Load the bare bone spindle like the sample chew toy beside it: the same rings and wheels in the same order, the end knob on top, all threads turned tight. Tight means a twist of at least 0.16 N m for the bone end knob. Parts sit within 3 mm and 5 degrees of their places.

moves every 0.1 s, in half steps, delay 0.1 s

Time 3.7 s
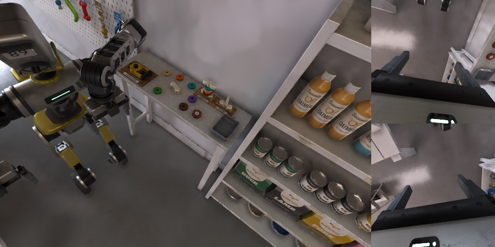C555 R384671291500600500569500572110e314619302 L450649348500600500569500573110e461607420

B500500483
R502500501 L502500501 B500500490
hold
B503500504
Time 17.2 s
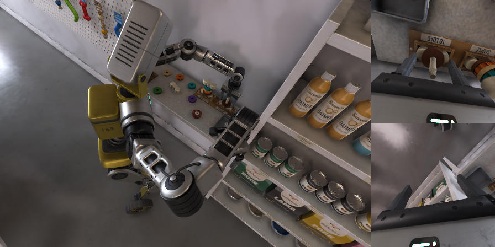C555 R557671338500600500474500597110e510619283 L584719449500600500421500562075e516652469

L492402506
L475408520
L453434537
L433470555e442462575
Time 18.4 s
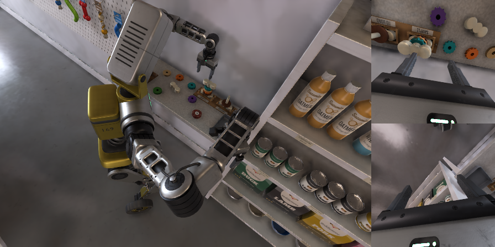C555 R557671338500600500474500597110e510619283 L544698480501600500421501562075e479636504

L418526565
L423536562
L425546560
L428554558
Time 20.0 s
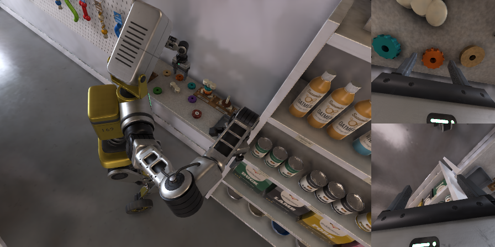C555 R557671338500600500474500597110e510619283 L512730505500600500421500562075e442660515

L500514500
L500506500500500500460
L500502500500500500460
L500502500500500500460
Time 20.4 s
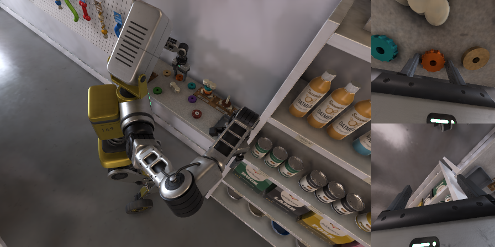C555 R557671338500600500474500597110e510619283 L512732505500600500421500562052e443660515

L500502500500500500490
L500502500500500500490
L500502500500500500490
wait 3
L500480500
L502454499
L512428489
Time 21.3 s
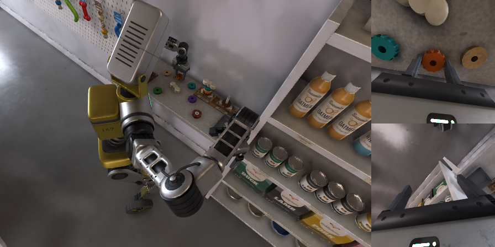C555 R557671338500600500474500597110e510619283 L512729505500600500421500562052e442660515

L524416479
L542418466
L557428456
L565438449e574454491
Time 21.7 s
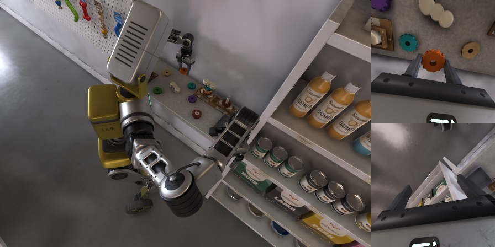C555 R557671338500600500474500597110e510619283 L519712500500600500421500562052e447657515

L568444447
L571452445
L576462441
L579474439
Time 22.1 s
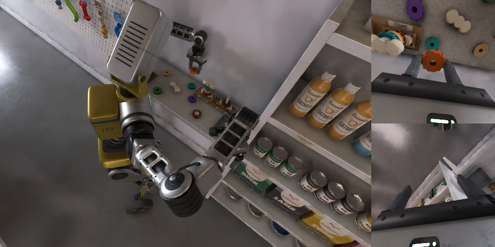C555 R557671338500600500474500597110e510619283 L534700488499600500421499562052e464647512

L580484436
L580494436e586480452
L583498437e581482445
L583500437
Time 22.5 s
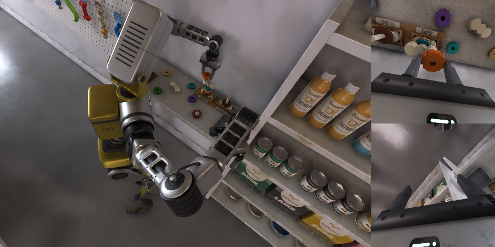C555 R557671338500600500474500597110e510619283 L552697474499600500421499562052e484642503

L582500435
L580500436
L581500438
L581502438
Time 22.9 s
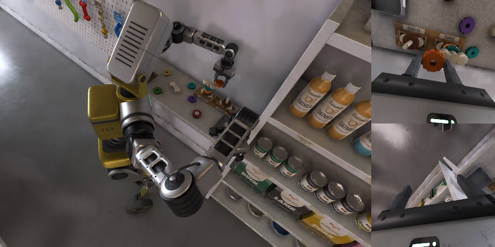C555 R557671338500600500474500597110e510619283 L570697459499600500421499562052e501641488

L575506442
L549518462
L525528483e516512470
L509520499
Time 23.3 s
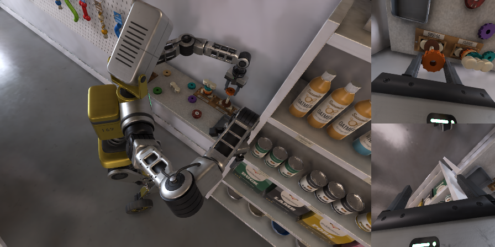C555 R557671338500600500474500597110e510619283 L583700449499600500421499562052e514646470

hold
L500500500
hold
L500502500
L500514500
L500526500
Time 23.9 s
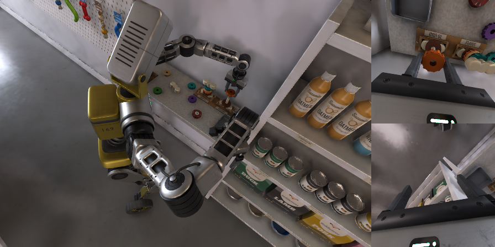C555 R557671338500600500474500597110e510619283 L584702449500600500421500562052e515646469

L498526501
L498522501
L500520500
L500522500
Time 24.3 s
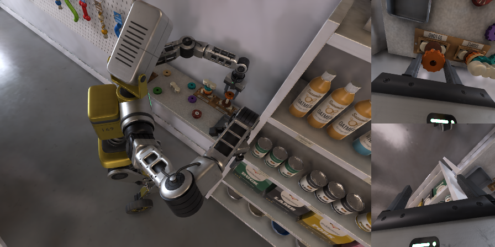C555 R557671338500600500474500597110e510619283 L584707449500600500421500562052e515649470

L500528500
L501536502
L501542502
L500542500
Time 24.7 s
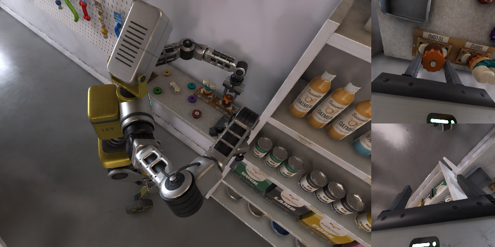C555 R557671338500600500474500597110e510619283 L584714449500600500421500562052e515652470

L500532500
L500522500
L500510500
hold
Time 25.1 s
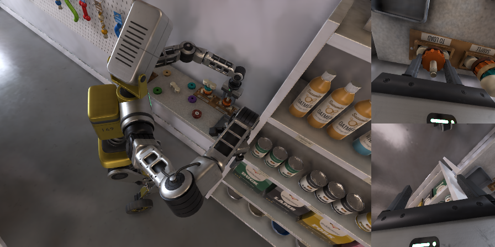C555 R557671338500600500474500597110e510619283 L584721449500600500421500562052e516656470

hold
L500500500500500500524
hold
hold
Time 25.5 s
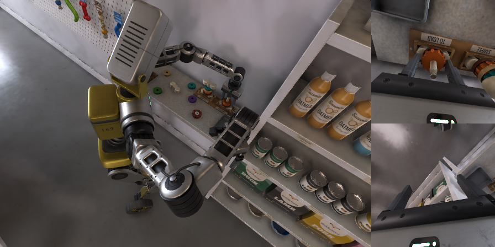C555 R557671338500600500474500597110e510619283 L584721449500600500421500562074e516656470

hold
L500488500
L500466500e497478499
L500440500e496464498
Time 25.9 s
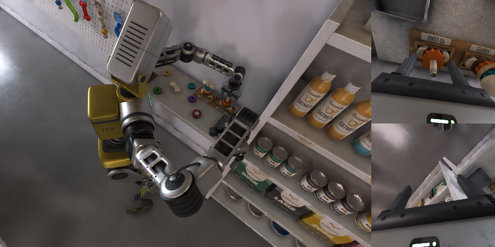C555 R557671338500600500474500597110e510619283 L584719449500600500421500562076e516656470

L499414498e495458496
L487410509e485454513
L464424525e468452541
L441450542
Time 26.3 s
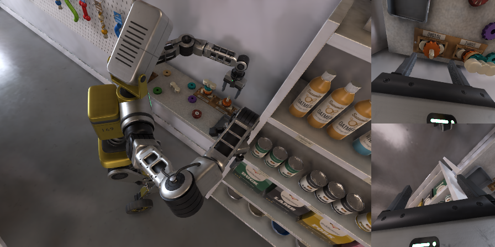C555 R557671338500600500474500597110e510619283 L582702450500600500421500562076e514647471

L425478553
L417496559
L415500560
L413500561e423496572
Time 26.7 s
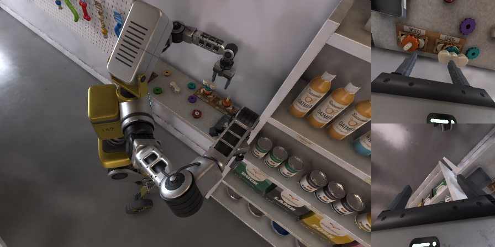C555 R557671338500600500474500597110e510619283 L565697462501600500421500562076e501641488

L413502561e418500565
L413504561e414504558
L415504560
L415506560
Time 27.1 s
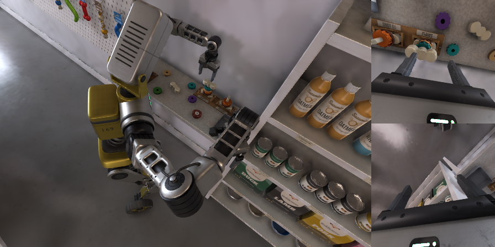C555 R557671338500600500474500597110e510619283 L546698475501600500421500562076e483641503

L415510560
L415516560
L417522559
L418528558
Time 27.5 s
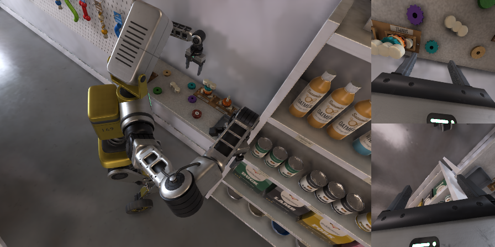C555 R557671338500600500474500597110e510619283 L528700488501600500421500562076e462647513

L420532557
L420536557
L419536555
L419536555
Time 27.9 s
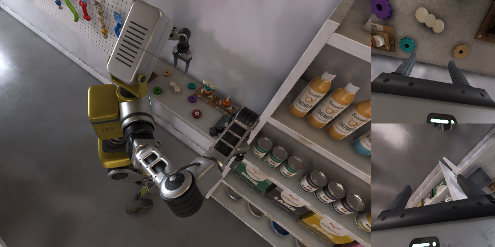C555 R557671338500600500474500597110e510619283 L510708501500600500421500562076e442657515

L420536557
L428544551
L443560541e441536477
L465564526e464528483
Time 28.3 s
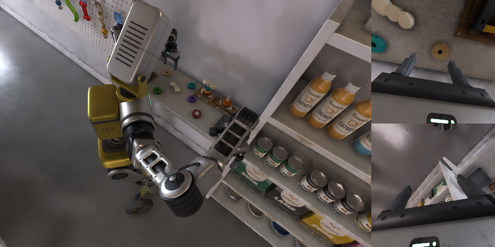C555 R557671338500600500474500597110e510619283 L493717512500600500421500562076e423667511

L485554510
L497536502
L500516500
hold
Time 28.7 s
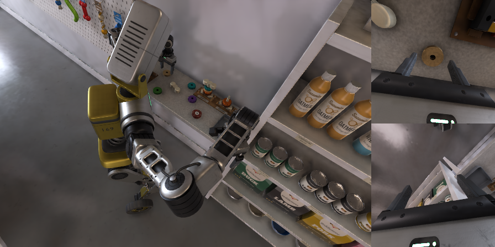C555 R557671338500600500474500597110e510619283 L490727514500600500421500562076e418671509

L500500500
hold
L500506500
L499516498
L499522498
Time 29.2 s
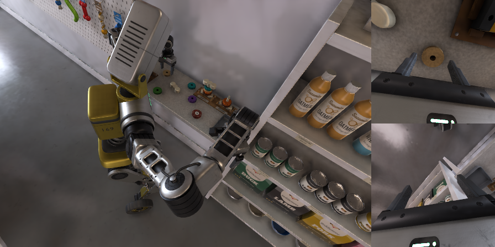C555 R557671338500600500474500597110e510619283 L490728514500600500421500562076e418671509

L502522499
L500516500
L500508500
L500504500500500500460
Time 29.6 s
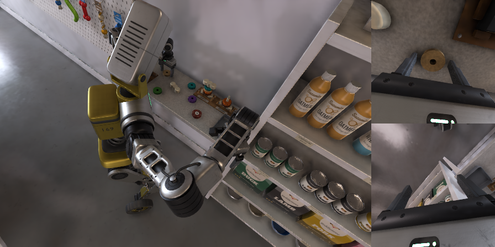C555 R557671338500600500474500597110e510619283 L490732514500600500421500562076e418670509

L500502500500500500460
L500502500500500500460
L500500500500500500490
L500500500500500500490
L500500500500500500490
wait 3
L500476500
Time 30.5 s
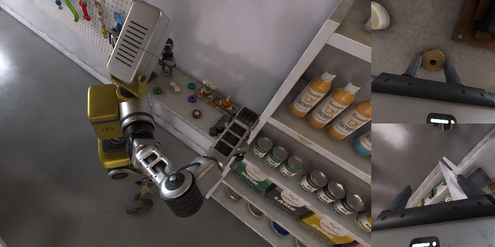C555 R557671338500600500474500597110e510619283 L490733514500600500421500562052e418670509

L503448498
L520428487
L541422472
L563432457500500500500
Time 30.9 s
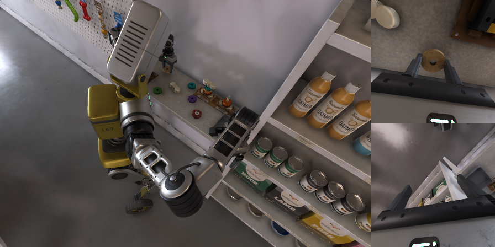C555 R557671338500600500474500597110e510619283 L492723513500600500421500562052e419669510

L577448446
L583456441
L583458441
L583458441e598446502
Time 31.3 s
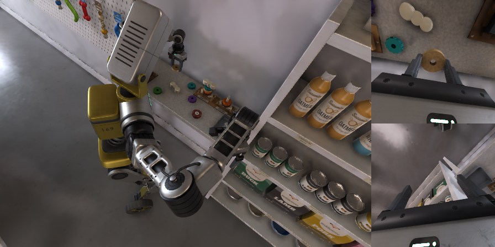C555 R557671338500600500474500597110e510619283 L507710502500600500421500562052e437660515

L585460440e596442493
L585462440e595444484
L587468439
L588476438
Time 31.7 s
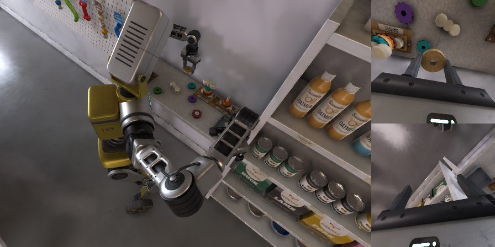C555 R557671338500600500474500597110e510619283 L526701489500600500421500562052e458648513

L590484437
L590492437
L591498438
L591500438e589490440
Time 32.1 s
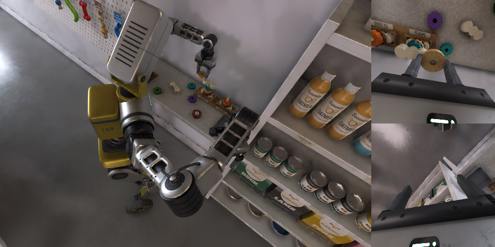C555 R557671338500600500474500597110e510619283 L546698475499600500421499562052e480641505

L590500437e587494432
L590500437e582500425
L590500437e577504417
L589500440
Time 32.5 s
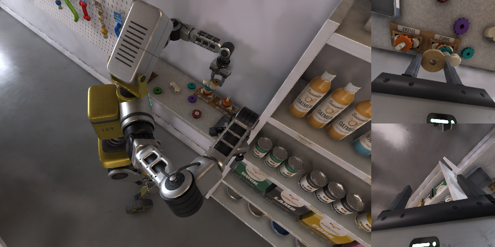C555 R557671338500600500474500597110e510619283 L566698461499600500421500561052e500640490

L586506445
L559520462
L528530484
L509522499
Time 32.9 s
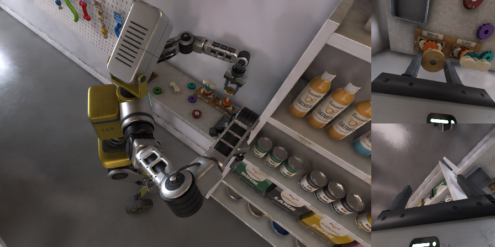C555 R557671338500600500474500597110e510619283 L583700449499600500421500562052e514645470

hold
hold
hold
hold
hold
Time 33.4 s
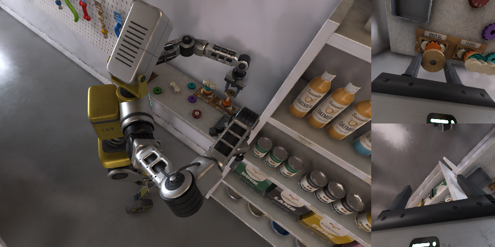C555 R557671338500600500474500597110e510619283 L584702448500600500421500562052e515646470

L500514500
L500526500
L500530500
L500524500
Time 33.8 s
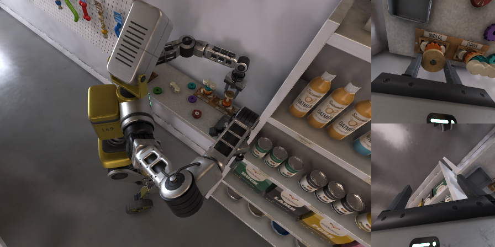C555 R557671338500600500474500597110e510619283 L584706448500600500421500562052e515648470

L500522500
L500522500
L500530500
L500536500e502508499
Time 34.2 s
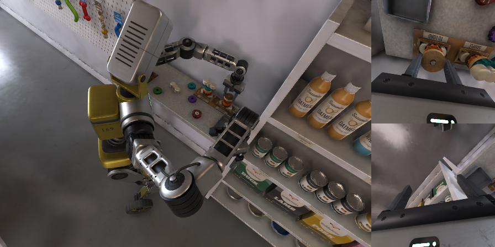C555 R557671338500600500474500597110e510619283 L584711448500600500421500562052e515650470

L500532500e502508499
L500520500
L500510500
hold
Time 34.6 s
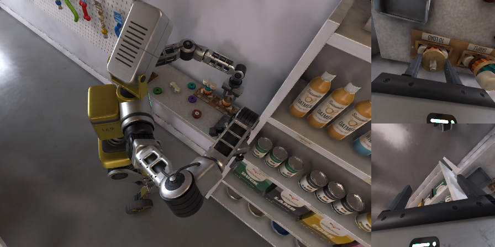C555 R557671338500600500474500597110e510619283 L584717448500600500421500562052e516653470

L500500500
hold
L500500500500500500524
hold
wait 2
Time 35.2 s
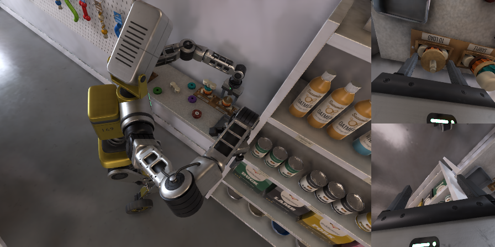C555 R557671338500600500474500597110e510619283 L584717448500600500421500562076e516653470

L500496500
L500478500
L500452500
L495426503500502500500
